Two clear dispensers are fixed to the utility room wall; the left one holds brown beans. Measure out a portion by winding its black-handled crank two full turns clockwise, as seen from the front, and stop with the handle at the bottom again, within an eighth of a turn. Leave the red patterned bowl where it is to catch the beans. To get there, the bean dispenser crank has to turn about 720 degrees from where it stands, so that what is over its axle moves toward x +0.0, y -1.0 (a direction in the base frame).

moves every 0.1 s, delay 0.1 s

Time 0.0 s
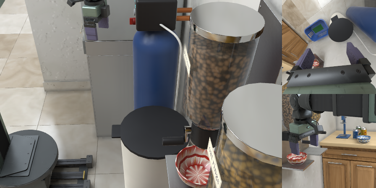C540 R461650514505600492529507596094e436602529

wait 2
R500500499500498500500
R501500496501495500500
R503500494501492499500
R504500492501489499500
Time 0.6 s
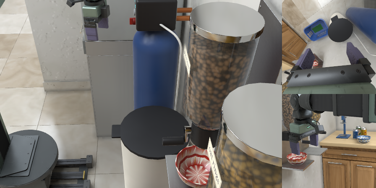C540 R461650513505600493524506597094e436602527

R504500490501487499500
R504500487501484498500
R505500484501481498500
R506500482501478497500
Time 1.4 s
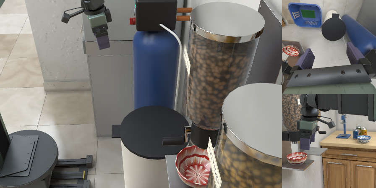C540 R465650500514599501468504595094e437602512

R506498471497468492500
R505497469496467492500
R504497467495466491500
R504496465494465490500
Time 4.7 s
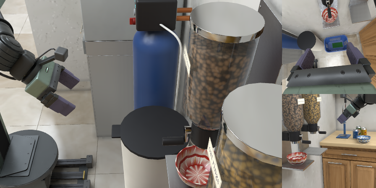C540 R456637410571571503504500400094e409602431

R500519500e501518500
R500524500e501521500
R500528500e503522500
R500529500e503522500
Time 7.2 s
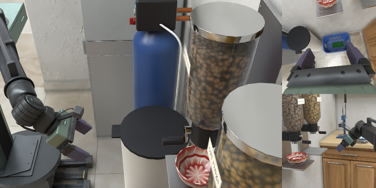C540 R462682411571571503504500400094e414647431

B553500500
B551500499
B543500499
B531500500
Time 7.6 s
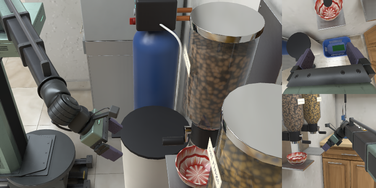C540 R485682411571571503504500400094e436647432

B514500500
hold
hold
hold
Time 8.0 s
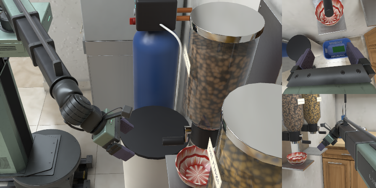C540 R490682411571571503504500400094e444647432

hold
hold
R515502498500500501467
R531504495500500503460
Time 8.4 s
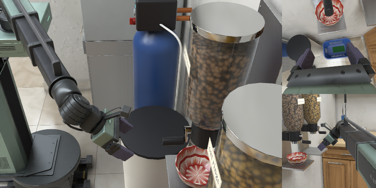C540 R493682411570571503504500400094e446647432

R541505493500500504460
R544505493500500504460
R543503496500500503460
R539501499499500501463
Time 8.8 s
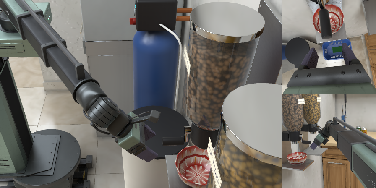C540 R509684409566575503504500400063e461647429

R530500500
R522500501500500500500
R514500500
R508500500
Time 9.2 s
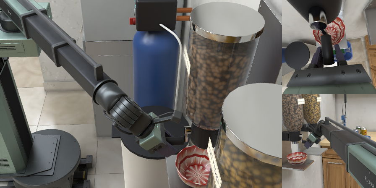C540 R522684409566575503504500400033e474647428

hold
hold
R500500500500500500488
hold
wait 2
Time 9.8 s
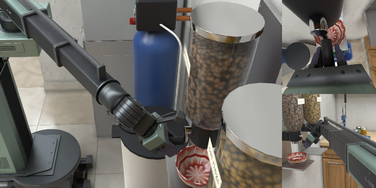C540 R523684409566575503504500400033e476647428

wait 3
R500500500500500500497
hold
hold
R500497510500500497505
R500494520500500495500
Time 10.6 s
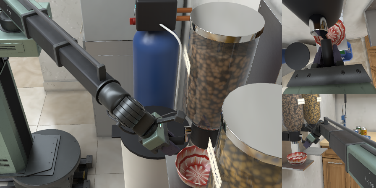C540 R523684409566575503504500400024e476647428

R500488525500500491500
R500483522500500487500
R500479517500500484500
R500475513500499482500
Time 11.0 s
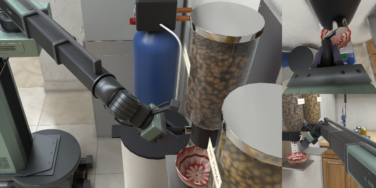C540 R524680417575566503504500400023e472647436

R500472508500500481500
R500471504500500481500
R499471500500499481500
R499471496500499482500
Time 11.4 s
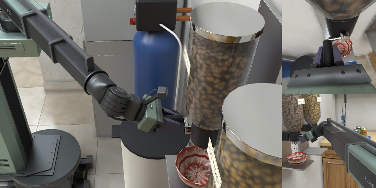C540 R525669420590544503504500400024e466648439

R498472492500500483500
R498473489500500484500
R498476485500499486500
R499481481500500489500
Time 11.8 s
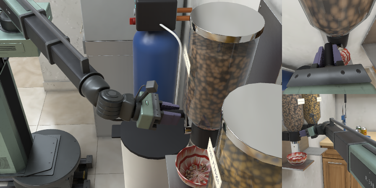C540 R525658417597522504504500400023e463648436

R499489477
R500497474
R500504473500500502500
R500511474500500506500
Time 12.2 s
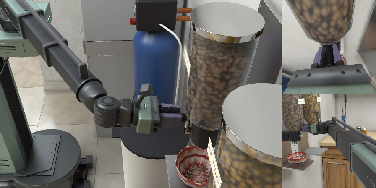C540 R525653409599513504504500400024e463647427

R500516478499500509500
R500521482499500512500
R499525488499500515500
R499528493499500517500
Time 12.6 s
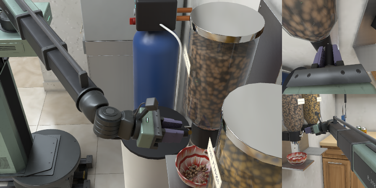C540 R525660399597525504504500400024e465647418

R499529497499500518500
R498528501499499518500
R498528505499500519500
R498527508499500519500
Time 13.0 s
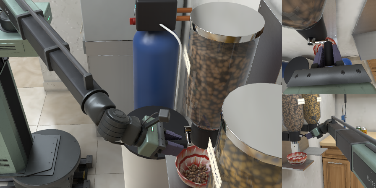C540 R525671398587549504504500400023e469647417

R498524512499499518500
R498522514499500516500
R499516518500500513500
R500511520500500509500
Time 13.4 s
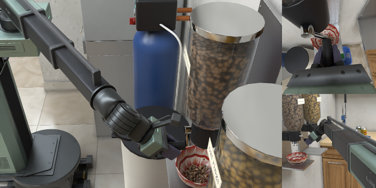C540 R523681403572570503504500400024e474647422

R500505514
R501501507
hold
hold
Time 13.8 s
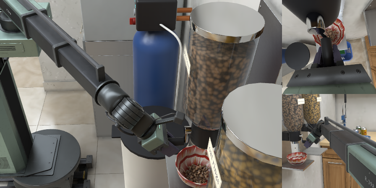C540 R523684408566575503504500400024e476648427

R502497513499500498500
R502493523500500495500
R502488525500500490500
R501483522500500487500
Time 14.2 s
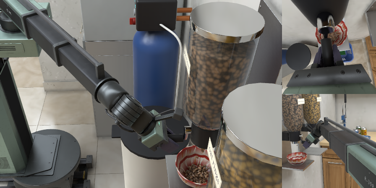C540 R523683413568573503504500400024e474648431

R501478518500500484500
R501474513500499481500
R501472508500500480500
R500470504500500480500
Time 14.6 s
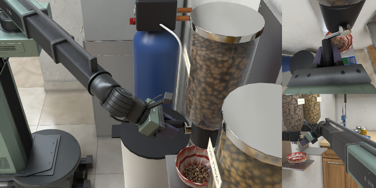C540 R524675420583556503504500400023e469648438

R500469499500499481500
R499469496500500482500
R499470492501500482500
R498472488501500484500
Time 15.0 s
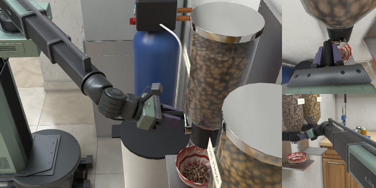C540 R525664419595532504504500400024e464648438

R498476484500499487500
R499482481500500489500
R499490477
R499497474
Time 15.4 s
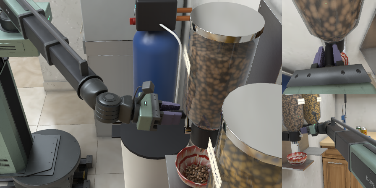C540 R525654413599514504504500400023e463648431

R500504473499500503500
R500511475499500507500
R500517479499500510500
R500522483499500513500
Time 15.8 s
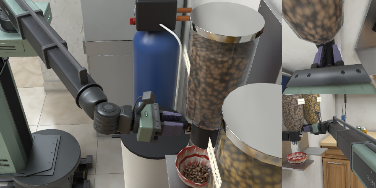C540 R525656403598518504504500400024e464647422

R499525489499500515500
R499528493499500517500
R498529498499500518500
R498529502499500519500
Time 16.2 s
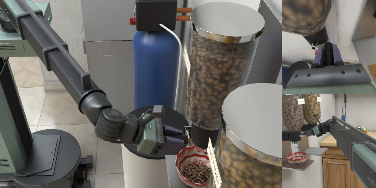C540 R525668398591542504504500400024e468647417

R498527506499499518500
R498526509499499518500
R498525513499500518500
R499521515500500515500
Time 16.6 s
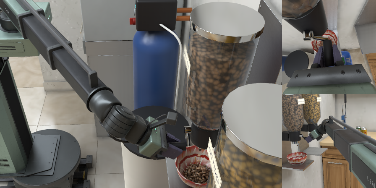C540 R524679401576565503504500400023e473647421

R500515519500500511500
R500508521500500506500
R501503515500500503500
hold
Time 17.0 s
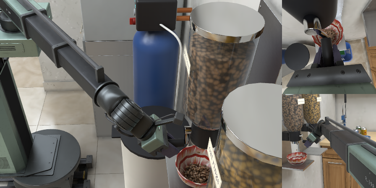C540 R523684408566575503504501400024e475648428

R502499504
hold
R502499503499500500518
hold
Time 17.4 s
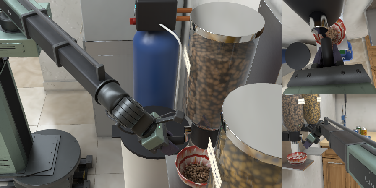C540 R523684409566575503504500400024e476648428

hold
hold
hold
hold
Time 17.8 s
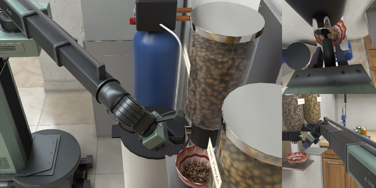C540 R523684410566575502504500400042e476648429

R498500500500500500524
R488499500
R476499499500500499538
R464497498500500497500
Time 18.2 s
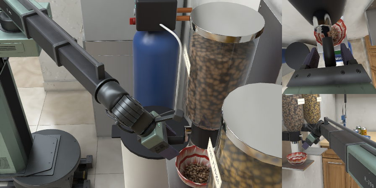C540 R519684410566575502504500400072e471647429

R456495498501500495500
R454492499501500494500
R457491499500499493500
R468492499500499494500
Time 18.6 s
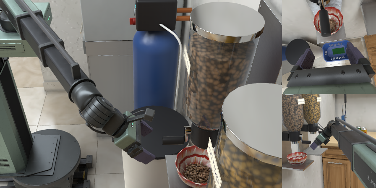C540 R503682409571571503504500400093e455648429

R479494498500500495500
R490497499
hold
hold
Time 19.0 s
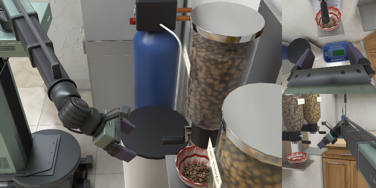C540 R492679409576565503504500400093e444648429

hold
hold
hold
hold
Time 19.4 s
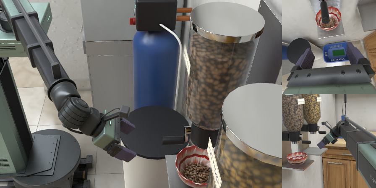C540 R492679409576565503504500400093e444648429

hold
hold
hold
hold
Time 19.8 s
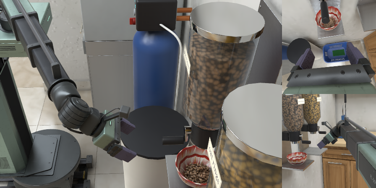C540 R492679409576565503504500400093e444648429

done
